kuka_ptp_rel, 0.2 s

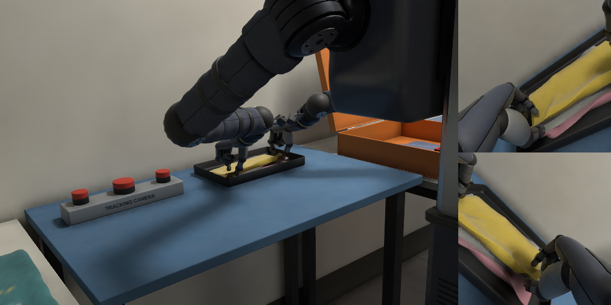R joints 50 42 -79 93 13 -45 64, 612 -167 40, 23 1 -97, 95 21 23, 11, tips 15 28 124, 15 66 125, 6 44 74, -10 40 66, -21 39 59. L joints 52 19 -84 88 4 -73 86, 590 28 36, 22 0 -98, -97 -9 -22, 10, tips 15 -29 125, 15 -64 125, 6 -44 75, -10 -40 64, -21 -39 59. Torso joints 752. Base. Camera -484 748 441, 80 -53 -26, -56 -82 -6

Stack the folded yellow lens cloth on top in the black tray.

R: PTP_REL {A1 0.09, A2 0.22, A3 0.08, A4 0.54, A5 0.17, A6 -0.36, A7 -0.07}
R: GRIP(17.4)
R: SET_thumb({thumb_x -0.1, thumb_y -3.4, thumb_z -0.1})
R: SET_index({index_x 0.1, index_y 2.6, index_z -0.1})
L: PTP_REL {A1 0.10, A2 0.09, A3 0.14, A4 0.46, A5 0.15, A6 -0.39, A7 -0.16}
L: GRIP(16.7)
L: SET_thumb({thumb_x -0.1, thumb_y 3.1, thumb_z 0.0})
L: SET_index({index_x 0.1, index_y -3.3, index_z 0.0})
L: SET_ring({ring_x 0.0, ring_y 0.0, ring_z 1.3})
